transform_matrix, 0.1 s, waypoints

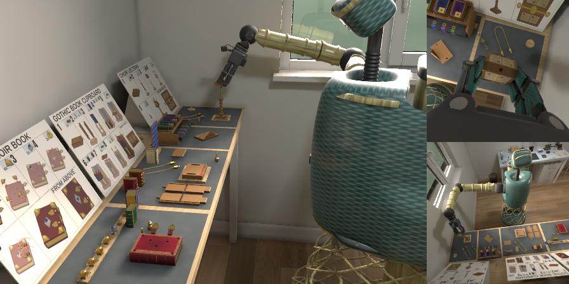R 729 -509 193, 43 20 -88, 26 -96 -9, 58. Base. Camera -57 1329 658, 39 -85 -36, -91 -42 -1
matrix: 0.865 0.260 0.429 0.729 0.189 -0.961 0.203 -0.509 0.465 -0.095 -0.880 0.193; gripper: 0.058
base: 0.000 0.000 0.000

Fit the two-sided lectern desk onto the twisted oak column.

matrix: 0.869 0.260 0.420 0.729 0.190 -0.961 0.201 -0.508 0.456 -0.095 -0.885 0.188; gripper: 0.049
